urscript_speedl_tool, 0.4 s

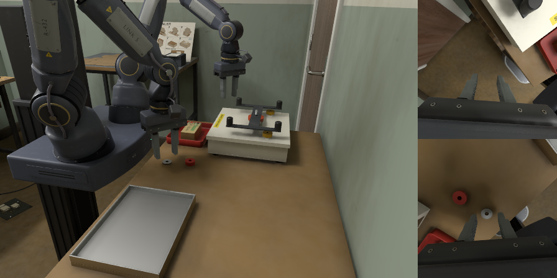R -113 369 702, 0 100 0, -85 0 -52, 41. L 78 312 1062, 0 100 0, -85 0 -52, 38. Base. Camera 1254, 0 43 90, 100 -1 0

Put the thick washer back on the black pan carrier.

speedl(in_tool([0.000, -0.003, 0.052, 0.00, 0.00, 0.00]), a=5) # right
rq_move(160) # right
speedl(in_tool([0.000, 0.000, 0.000, 0.00, 0.00, 0.00]), a=5) # left
rq_move(168) # left
set_base([0.000, 0.000, 0.000])
